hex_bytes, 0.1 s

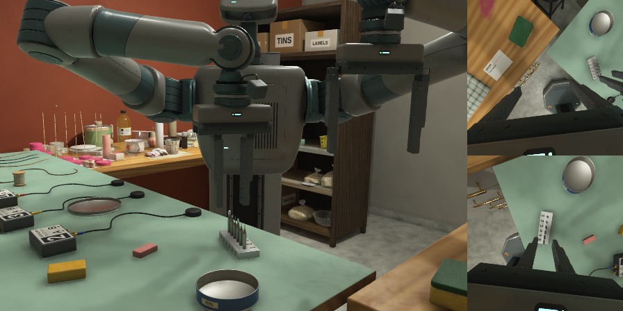R -3 205 717, 0 100 0, -95 0 -31, 37. L 235 106 696, 0 100 0, -100 0 -3, 128. Camera 1184, 0 17 98, 100 -1 0

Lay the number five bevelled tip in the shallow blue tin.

8027FD80B7FF7FE7E4C9D800800800800800800000
